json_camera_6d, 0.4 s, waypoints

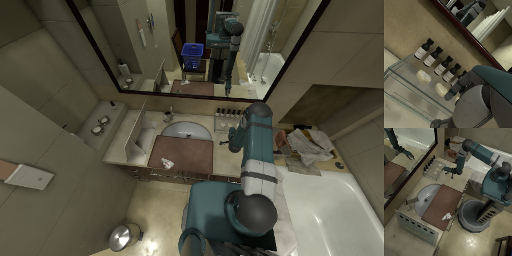R 310 45 1052, 9 16 98, 24 -96 13, 25, tips 15 19 124, 15 75 126, 7 43 74. Base. Head 8 55. Camera 1756, 0 -57 -82
{"arm": {"position": [0.310, 0.045, 1.052], "rotation": [-0.966, -0.222, 0.129, 0.239, -0.962, 0.131], "gripper": 0.025, "thumb": [0.015, 0.019, 0.124], "index": [0.015, 0.075, 0.126], "middle": [0.007, 0.043, 0.074]}, "base": [0.000, 0.000, 0.000], "head": [0.140, 0.959]}

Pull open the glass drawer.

{"arm": {"position": [0.330, 0.045, 1.052], "rotation": [-0.961, -0.227, 0.161, 0.247, -0.961, 0.122], "gripper": 0.025, "thumb": [0.016, 0.019, 0.124], "index": [0.015, 0.074, 0.126], "middle": [0.007, 0.043, 0.074]}, "base": [0.000, 0.000, 0.000], "head": [0.140, 0.957]}
